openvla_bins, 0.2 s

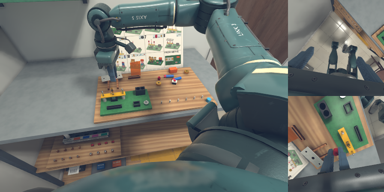R -120 -76 521, 0 69 72, -9 72 -69, 13. L -360 22 121, 0 70 72, 76 -46 45, 110. Base. Head -40 46. Camera 442, 0 -70 -72

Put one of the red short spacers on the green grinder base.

110 141 116 127 110 109 22 128 128 128 128 128 128 255 128 128 128 128 128
